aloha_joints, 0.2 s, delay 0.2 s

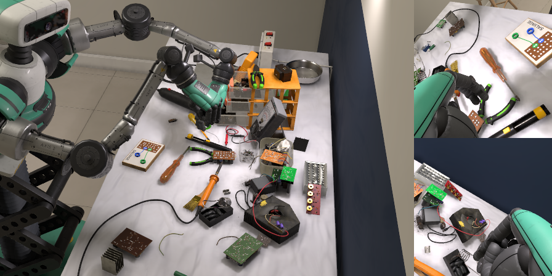R joints 90 10 -42 84 28 -111 49, 631 -51 279, 0 0 -100, 98 -18 0, 0, tips 21 44 80, 18 47 124, 6 43 74, -10 40 66, -22 39 60. L joints 115 36 -116 57 -35 82 82, 598 211 104, 0 1 -100, 33 94 1, 60, tips 15 -8 124, 24 -82 126, 6 -85 125, -10 -40 67, -21 -39 60. Torso joints 154. Base. Camera 787 -1329 1181, -10 80 -59, 99 15 4
[2.004, 0.633, -2.019, 1.001, -0.615, 1.436, 1.429, 0.63, 0.015, -0.008, 0.124, 0.024, -0.082, 0.126, 0.006, -0.085, 0.125, -0.010, -0.040, 0.067, -0.021, -0.039, 0.060, 1.564, 0.167, -0.737, 1.460, 0.487, -1.936, 0.851, 0.00, 0.021, 0.044, 0.080, 0.018, 0.047, 0.124, 0.006, 0.043, 0.074, -0.010, 0.040, 0.066, -0.022, 0.039, 0.060, 0.154, 0.000, 0.000, 0.000]

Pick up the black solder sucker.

[1.952, 0.596, -2.012, 0.943, -0.625, 1.420, 1.395, 0.41, 0.015, -0.018, 0.124, 0.024, -0.073, 0.126, 0.006, -0.073, 0.125, -0.010, -0.040, 0.067, -0.021, -0.040, 0.060, 1.563, 0.167, -0.736, 1.459, 0.487, -1.935, 0.851, 0.00, 0.021, 0.044, 0.080, 0.017, 0.048, 0.124, 0.006, 0.043, 0.075, -0.010, 0.040, 0.066, -0.022, 0.039, 0.060, 0.154, 0.000, 0.000, 0.000]
